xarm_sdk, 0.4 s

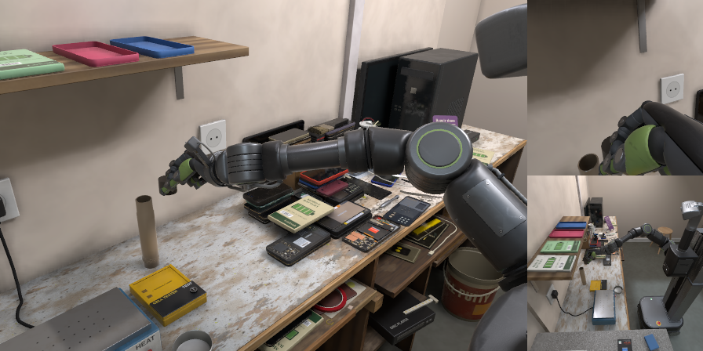R 730 6 970, 54 57 -62, 77 -62 11, 14, tips 13 29 116, 22 41 92, 8 78 118, -12 44 58, -25 42 54. Camera 51 399 1363, 64 -63 -44, -69 -72 2
arm.set_servo_cartesian([729.6, 5.5, 970.3, 169.9, -50.9, 59.1])
arm.set_gripper_position(141)
arm.move_thumb(13.3, 29.3, 115.6)
arm.move_index(22.1, 40.6, 91.8)
arm.move_middle(7.9, 77.9, 118.4)
arm.move_ring(-11.7, 43.8, 57.5)
arm.move_little(-25.5, 42.3, 53.7)

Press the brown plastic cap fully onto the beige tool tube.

arm.set_servo_cartesian([733.0, 8.0, 970.5, 169.1, -50.9, 59.1])
arm.set_gripper_position(6)
arm.move_thumb(15.7, 43.1, 113.3)
arm.move_index(21.6, 38.2, 90.0)
arm.move_middle(7.6, 72.3, 117.4)
arm.move_ring(-11.8, 43.6, 57.4)
arm.move_little(-25.4, 42.4, 54.0)
